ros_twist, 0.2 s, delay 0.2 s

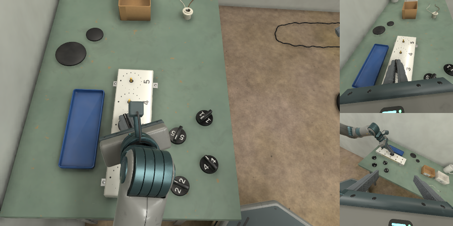R 459 -302 321, 51 54 -67, 79 -60 13, 128. L 686 38 60, 58 -40 -71, -57 -82 0, 8. Camera 470 217 647, 22 -40 -89, -81 -59 6

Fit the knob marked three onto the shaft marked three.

right_twist: {linear: {x: 0.000, y: 0.000, z: 0.000}, angular: {x: 0.00, y: 0.00, z: 0.00}}
right_gripper: {position: 0.128}
left_twist: {linear: {x: 0.000, y: 0.000, z: 0.000}, angular: {x: 0.02, y: -0.02, z: 0.00}}
left_gripper: {position: 0.030}
